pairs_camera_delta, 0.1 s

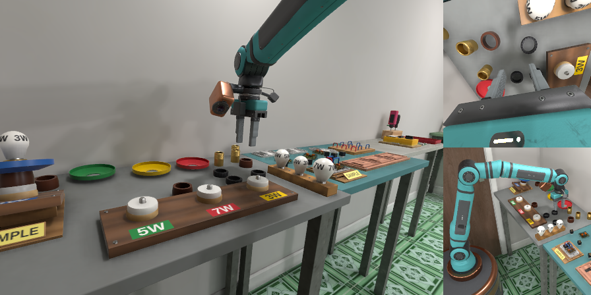R 73 -21 671, -5 98 20, 57 20 -80, 49. Camera 978, 5 -98 -21

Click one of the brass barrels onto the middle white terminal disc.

position x=-8 y=-14 z=+65 rotation rx=+1.3 ry=-18.1 rz=-3.5
